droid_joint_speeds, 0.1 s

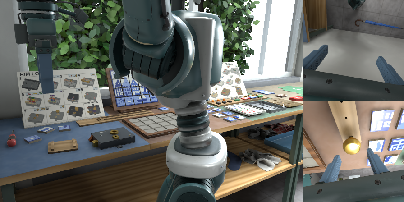R joints 74 117 -117 61 -69 75 -26, -32 -722 103, -24 19 -95, -60 -80 -1, 59. L joints 18 128 4 137 133 -79 78, 252 299 359, -1 -1 -100, -64 76 0, 110. Torso joints 445. Base. Camera -84 737 452, 24 -94 -25, -97 -25 2

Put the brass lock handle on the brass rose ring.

[0.12, -0.03, -0.23, 0.00, 0.09, -0.20, 0.08, 0.47, 0.00, 0.00, -0.01, 0.00, 0.00, 0.00, 0.00, 0.00, 0.000, 0.000, 0.000, 0.00]
